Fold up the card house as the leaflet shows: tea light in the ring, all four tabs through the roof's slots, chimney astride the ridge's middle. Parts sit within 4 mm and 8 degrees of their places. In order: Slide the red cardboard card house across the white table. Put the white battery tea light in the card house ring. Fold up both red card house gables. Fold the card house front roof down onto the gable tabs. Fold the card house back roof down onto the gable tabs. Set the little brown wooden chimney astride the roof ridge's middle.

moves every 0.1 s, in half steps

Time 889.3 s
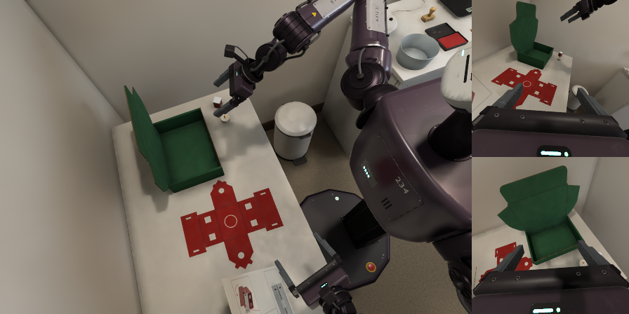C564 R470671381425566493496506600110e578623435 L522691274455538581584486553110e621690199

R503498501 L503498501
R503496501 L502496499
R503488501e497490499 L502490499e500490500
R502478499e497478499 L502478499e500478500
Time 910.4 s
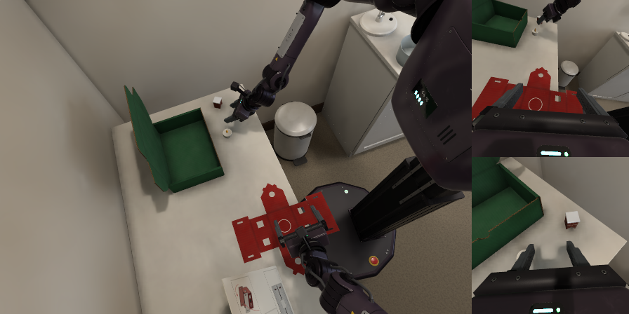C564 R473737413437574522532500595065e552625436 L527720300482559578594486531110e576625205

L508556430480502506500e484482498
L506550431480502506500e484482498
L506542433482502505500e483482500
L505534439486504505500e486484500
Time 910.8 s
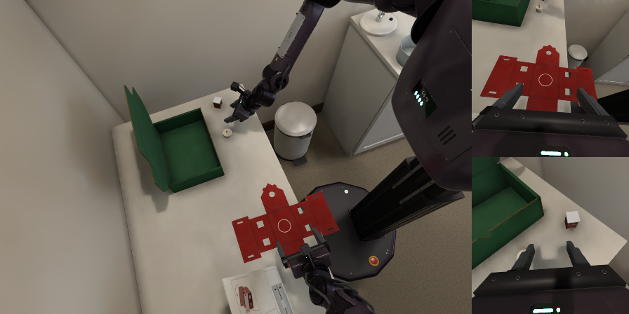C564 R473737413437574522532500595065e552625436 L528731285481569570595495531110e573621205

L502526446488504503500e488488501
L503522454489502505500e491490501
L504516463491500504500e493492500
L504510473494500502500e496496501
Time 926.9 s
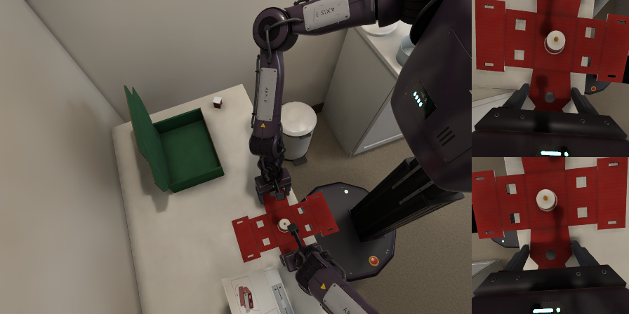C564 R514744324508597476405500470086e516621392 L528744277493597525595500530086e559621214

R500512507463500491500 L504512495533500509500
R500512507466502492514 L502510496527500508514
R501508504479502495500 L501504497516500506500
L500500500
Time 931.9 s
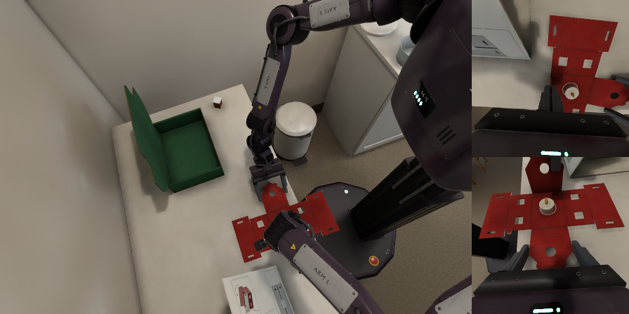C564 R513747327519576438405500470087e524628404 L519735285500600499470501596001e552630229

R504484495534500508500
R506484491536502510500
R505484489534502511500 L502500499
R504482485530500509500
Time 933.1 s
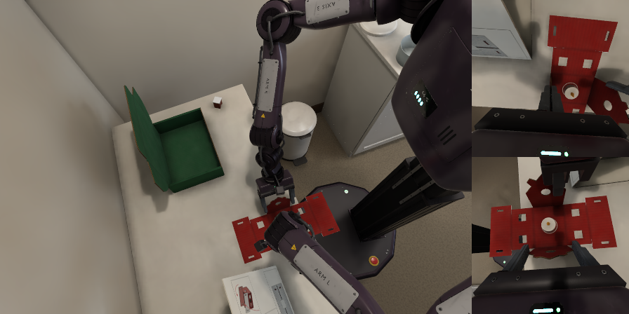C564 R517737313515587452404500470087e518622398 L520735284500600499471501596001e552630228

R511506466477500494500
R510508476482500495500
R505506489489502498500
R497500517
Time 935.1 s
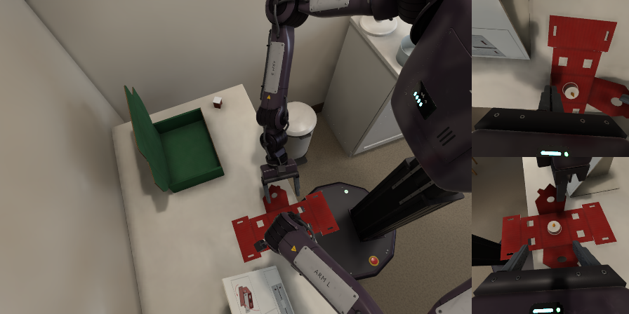C564 R522731320511577437402499481089e526621415 L519735285500600501470499596001e553630228

R573480530487536502496e556504566 L500498500499500496500
R570488532486536500500e556508554 L497496499503500493500
R566496533486536500500 L495494496503500491500
R560504532487534502500 L494496494504500488500
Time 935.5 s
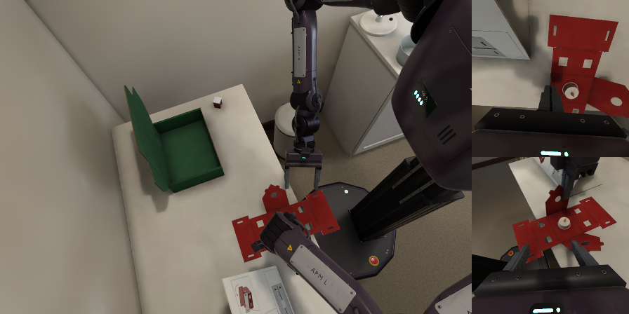C564 R537728328492570429400499509085e539623428 L519735285505600502471500596001e552629229

R556510532488534501496 L495496496504500485500
R553518532488536501500 L495496496504500485500
R551530529487536502500 L493496497503500486500
R547554516487534502500 L496498498504500488500
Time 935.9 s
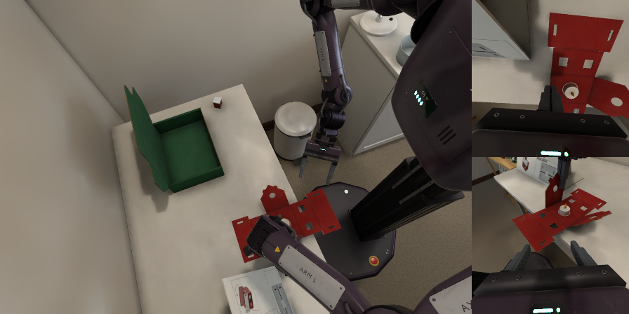C564 R547731335475564427405500532081e550631431 L517734284515599505471500596001e549629233

R536572500488530501497 L499498498503500491500
R512560478493520500500
R486536461497510502500
R471520457 L501500497
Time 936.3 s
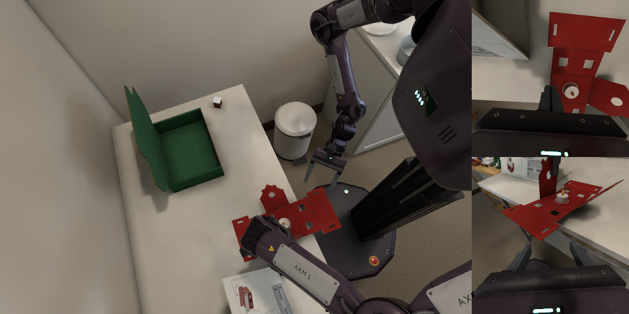C564 R551745332461558429413503549078e557645422 L516734284520598506471500596001e548629235

R470508460500502500506
R472482476497506495500 L504500499497500507500
R474456493493510490516 L510500501495500513500
R474450501490514485500e482470524 L517502503495500518500
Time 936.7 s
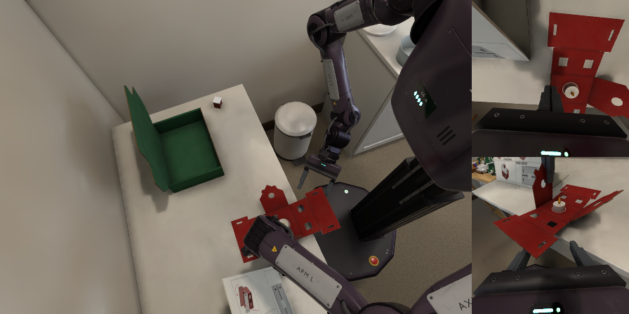C564 R545741326460558429416507553078e555645421 L517734284515599504470500595001e549629233

R471456500486518483525e486474519 L517504503495500521500
R470466498482522481500 L514504503495502521500
R469472497484522480506 L510504501496502515500
R471478496484522480500 L506504501
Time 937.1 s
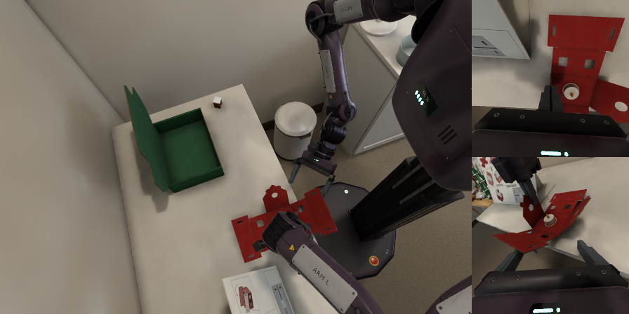C564 R538734326458556429427526563108e553640425 L519735285501600500471500596001e552630229

R469482494482522481500 L502502499499500503500
R471486493482522481500 L502500499
R471488488484522480500
R470492484485520481500
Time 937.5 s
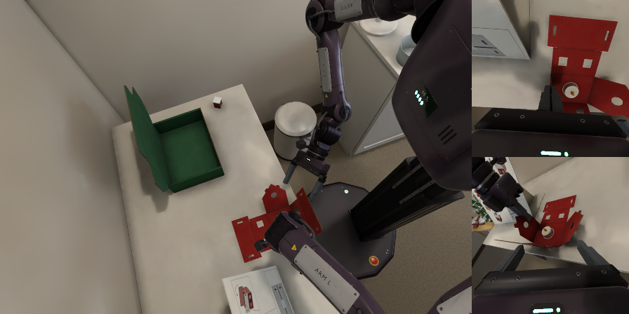C564 R531731325455554429444545570108e553640425 L519735285500600500470500595001e553630228

R468494485486518483500
R462498490492512488500
R457502490
R472502495
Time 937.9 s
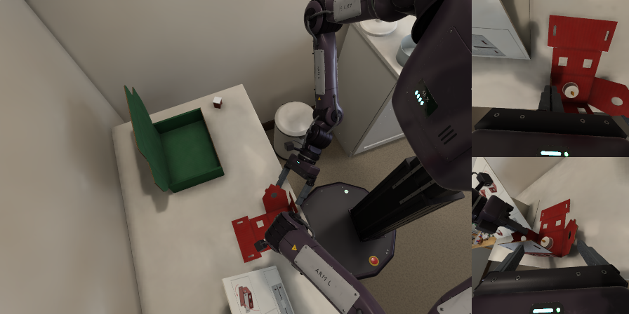C564 R524730322453553430455554571108e552640424 L519735285500600500470500595001e553630228

R489500498
hold
hold
hold
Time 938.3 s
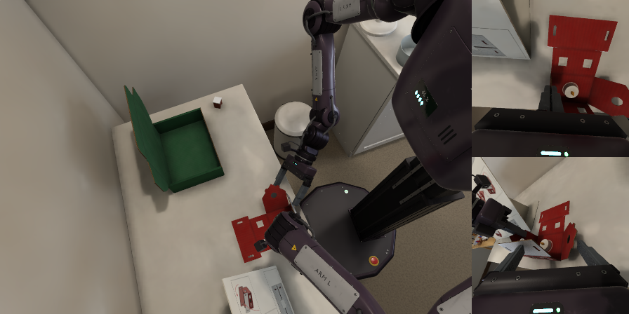C564 R521730322453553430455554571108e551640424 L519735285500600500470500595001e553630228

R502492492503490505467
R502488484504478509460
R500488483503472508460
R502490484502470503460
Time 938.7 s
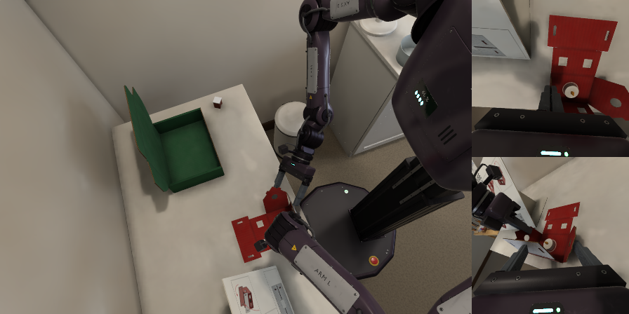C564 R521728319463553424441550563086e548638424 L519735285500600500470500595001e553630228

R503492483502468499468
R503494486501468497479
R502496489499468496500e464480490
R502498489498468494497e464482486
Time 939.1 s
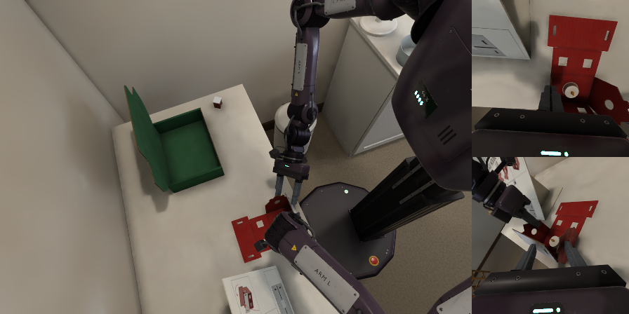C564 R521727316481553418429551549057e542633423 L519735285500600500470500595001e553630228

R502498489499470491500e466486482
R503498491499470491500
R502498492500472493500
R500498493501476494500
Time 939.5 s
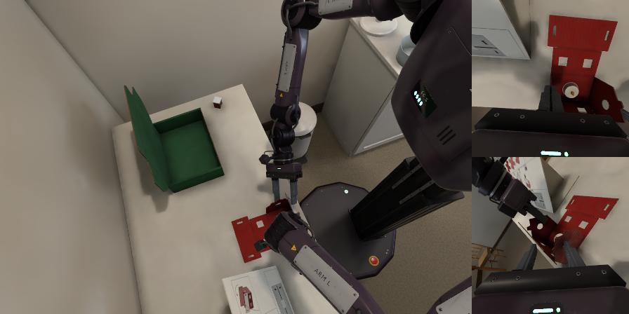C564 R521727315505553415423556531055e535630419 L519735285500600500470500595001e553630228

R497500492499484496500
R493504493499494498503
R491504494
R492502496
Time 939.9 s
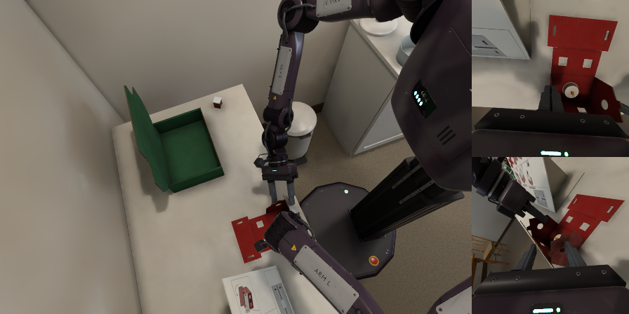C564 R519728314510553416422557527058e533630416 L519735285500600500470500595001e553630228

R495502496
hold
hold
hold
R502498496
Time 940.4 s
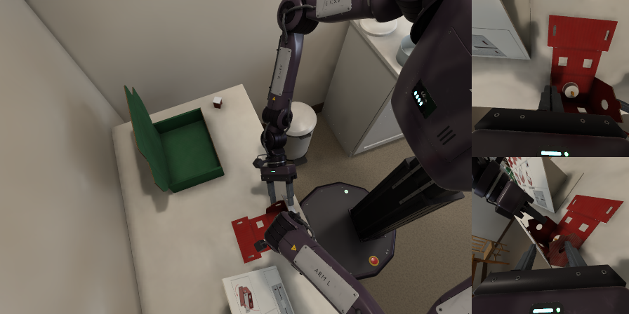C564 R519728313509553416422557527058e533631416 L519735285500600500470500595001e553630228

R503498493
R501500494
R499502496
R497504495
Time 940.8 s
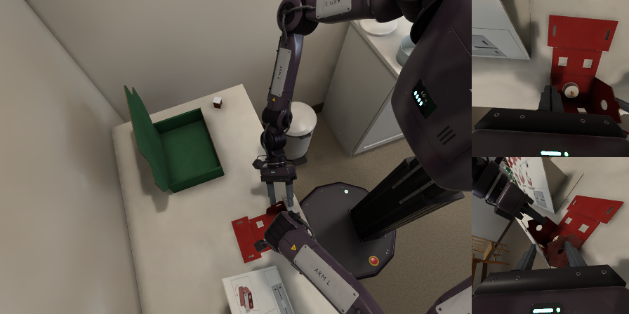C564 R518729313509553415422557527058e532631415 L519735285500600500470500595001e553630228

R495506496
R492508496
R492510496
R495508496
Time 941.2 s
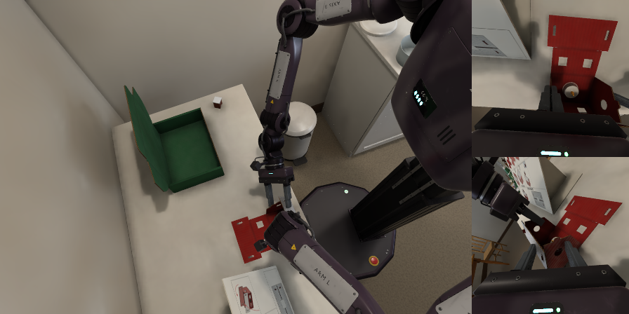C564 R517730312510552415422557526058e532632413 L519735285500600499470501595001e553630228

R498508497
R499508498
R501506497503502501497
R502504499
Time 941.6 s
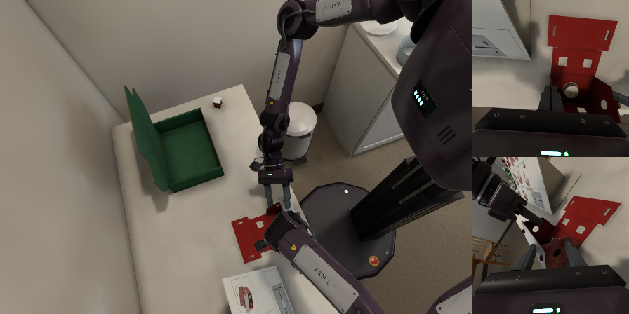C564 R516731312509552415422557526058e532633413 L519735285500600499470501595001e553630228

hold
R502504499503500501500
hold
hold
hold
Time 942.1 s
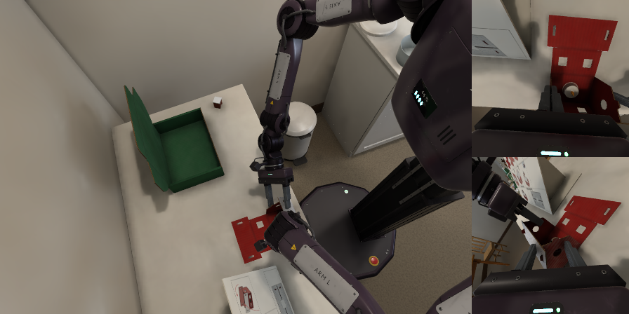C564 R516731312509552415422557527057e532633413 L519735285500600499470501595001e553630228

R500486514
R493468529503500501503
R466460532502500503500
R439468527503500505512
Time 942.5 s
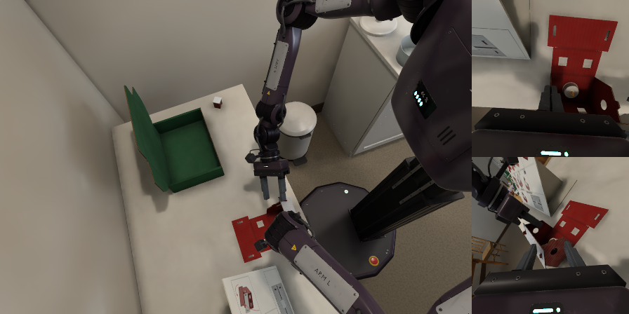C564 R511725317508554416422555528055e532628418 L520735285500600500471500596001e553630228

R421490500507500507500 L502494499
R414514473509500510517 L501486497e493488500
R421534462509502510500 L501474497
R434548463508502509520 L502464496
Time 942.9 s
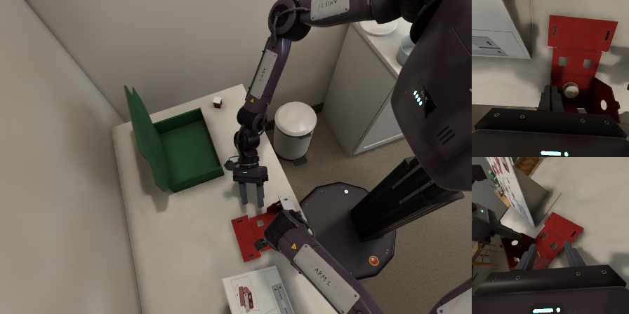C564 R493729312504559419418548531061e526628408 L519731285500600500471500596001e552628227

R454558471506502508500 L502462499
R470560477504502507500 L503468501
R483548475 L504478502
R494532470502500503500 L503488501
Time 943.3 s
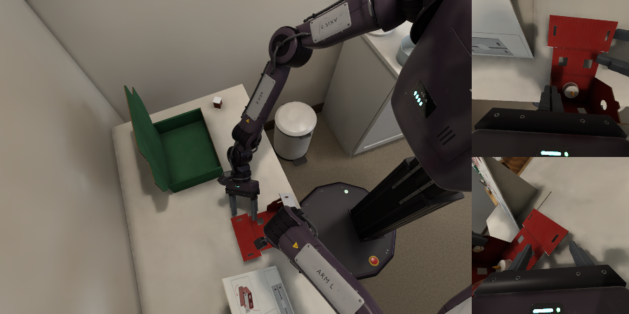C564 R486741306502561421417545533075e526637393 L520726285500600500471500596001e552625225

R500516468
R506500469501500502497 L502500499
R510476483 L501510502
R517454500500500500491 L503520501
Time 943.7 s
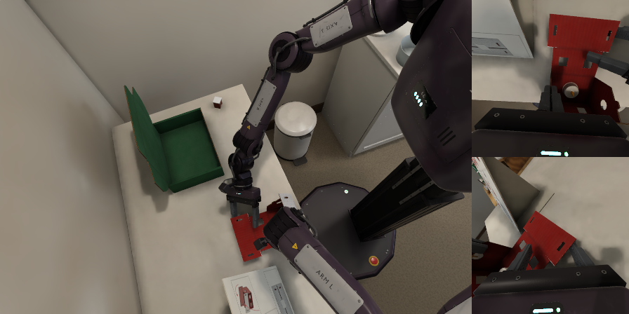C564 R487739301501562421416544533075e526638389 L519727285500600500470500596001e552626226

R525444512501494504500 L503528501
R531444513502486511487 L501532502
R534452511503480512500 L501530502
R533464509505478514497 L503524501
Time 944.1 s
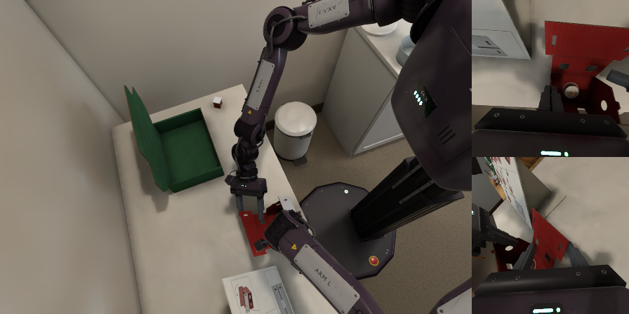C564 R494728304505563423410536524060e523629400 L519734285500600500470500595001e552628227

R534470508503478515500 L503514498
R538474510503478515500 L503506501
R543476510503478515500 L503502501
R544480509503478515500 L503500501
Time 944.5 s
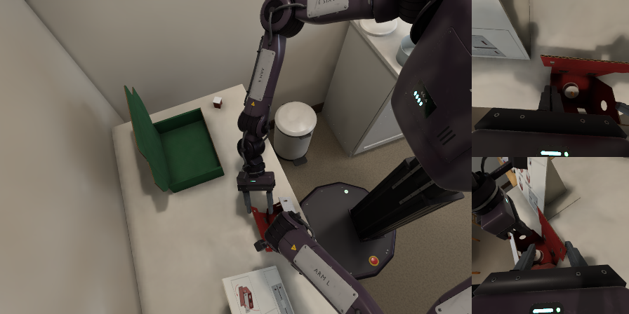C564 R502723306509566425404525510060e521622405 L519735285500600500471500596001e552629228

R546486508505478514500e491474504
R547490505505480514497
R536494500502484511500
R521500503503488508497
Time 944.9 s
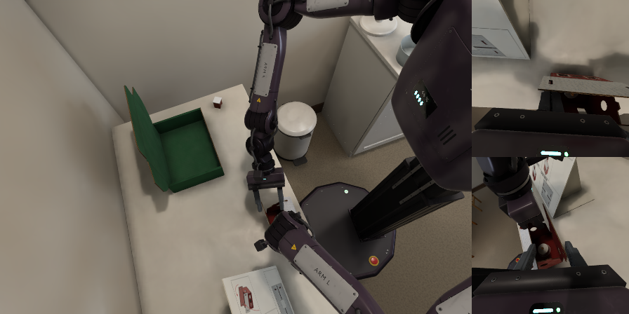C564 R509721308513569429401515497057e520618407 L519735285500600500471500596001e552629228

R512502504502490506500
R508504502502490506500
R507504503502490506500
R507504503502490506500
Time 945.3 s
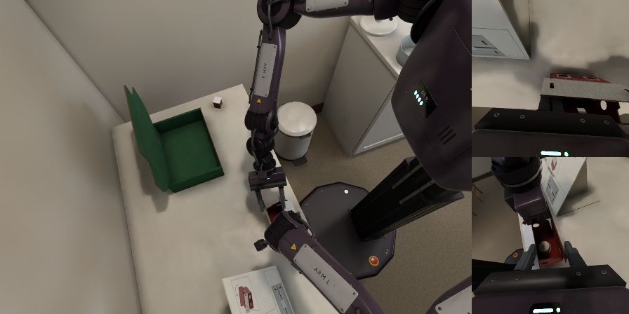C564 R511722308515570430401511490057e519617406 L519735285500600500471500596001e552629228

R507506503503490508500
R508508502503490508500
R509510503503490508500
R511512505503490508500
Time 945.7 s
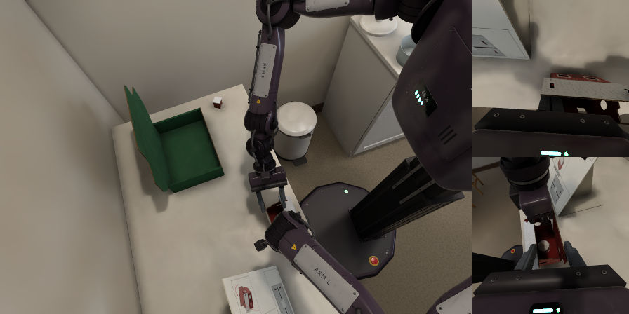C564 R511722308516571432402505483056e518616404 L520735285500600500471500596001e552629228

R510516508504490507500
R511518509504490507500
R512520511506492508500e502512496
R513522513507492507500e504514499
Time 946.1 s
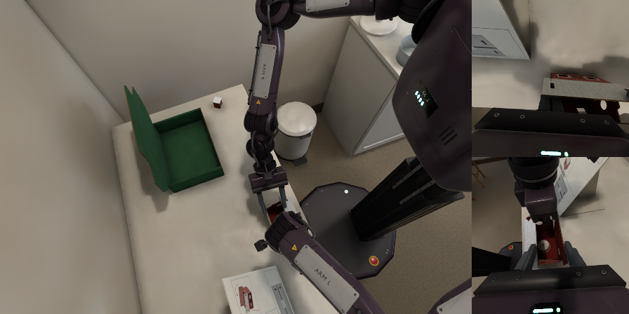C564 R512722308517572433403501476056e518615404 L520735285500600500471500596001e552629228

R511522512506494506500e502512496
R511520512505496504503
hold
R509520513507500503503
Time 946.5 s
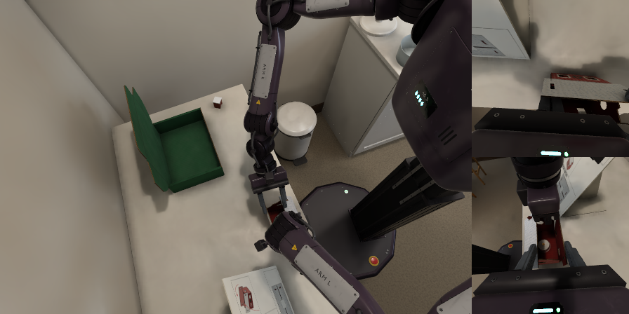C564 R512722308517572433403500475058e518616404 L520735285500600500471500596001e552629228

R509520513507500503503
hold
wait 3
R507506510506502501500
R504494509
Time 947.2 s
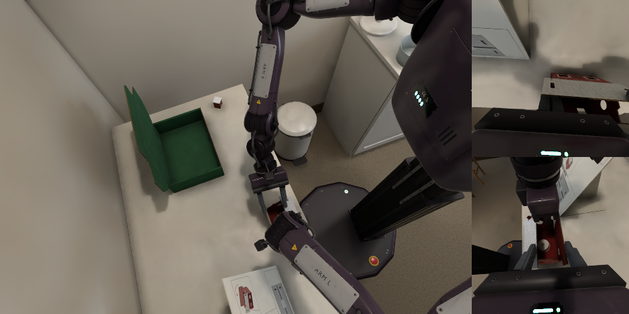C564 R512722308517573434403500475059e518616405 L520735285500600500471500596001e552629228

R504494509504502502500
R508500509
R513510508
R511518509
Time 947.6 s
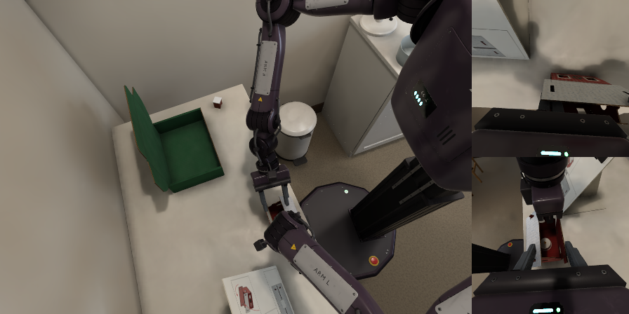C564 R514722310516574435403499476059e519615406 L519735285500600500471500596001e552629228

R509518506
R504510499
hold
hold
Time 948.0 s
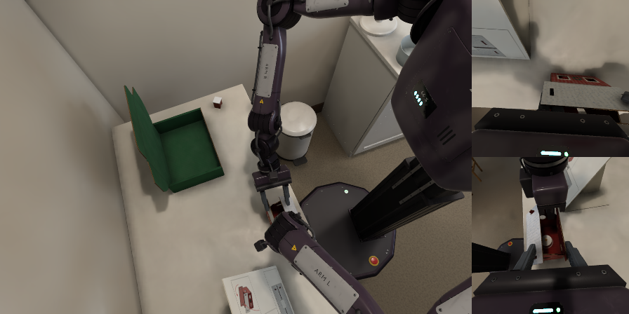C564 R514724310516574435403499476059e519617406 L519735285500600500471500596001e552629228

R503500501500500500497
R503500501500500500496
R503500501500500500508
hold
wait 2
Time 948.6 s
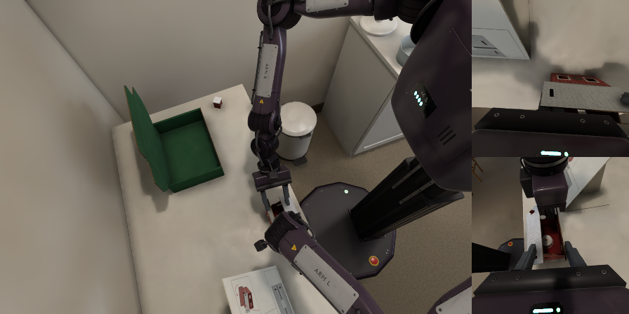C564 R514724310516574435403500476057e519617406 L519735285500600500471500596001e552629228

hold
hold
hold
L502500499500500500514
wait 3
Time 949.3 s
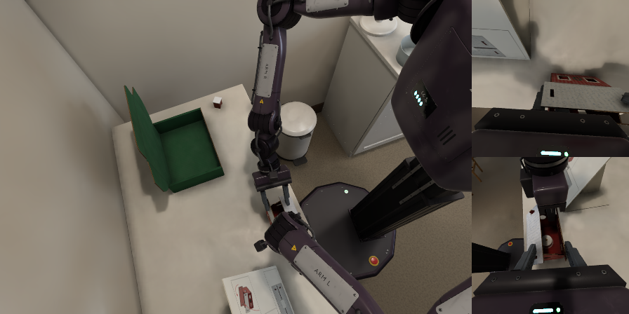C564 R514724310516574435403500476058e519617406 L519735285500600500471500596015e552629228

hold
hold
L503494501
L503466501
L502436499
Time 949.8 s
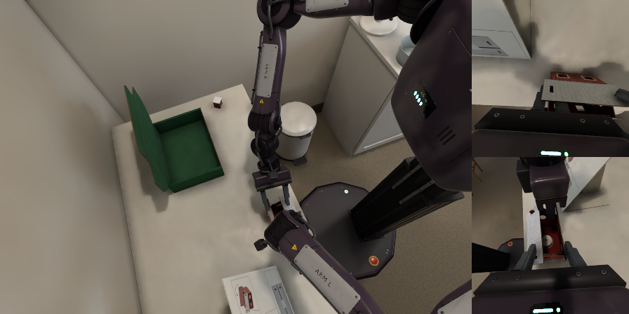C564 R514724311516574435403500476057e519617406 L519730285500600500471500596015e552628227

L502416499
R502500499500500500490 L503412498498502501504
R503500501500500500490 L509438496500512507500
R504500499500500500490 L514474495505524514508
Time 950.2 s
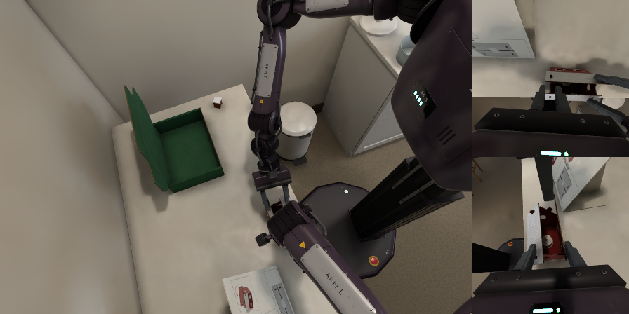C564 R514724311516574434403500476057e519617406 L520715284496600501477498597023e552621222

R507500500 L517494493506530516500
R510498501500500500490 L519498492504530517503
R513498501500500500490 L518498495505528518500
R513500501501500502490 L518500495505528518504
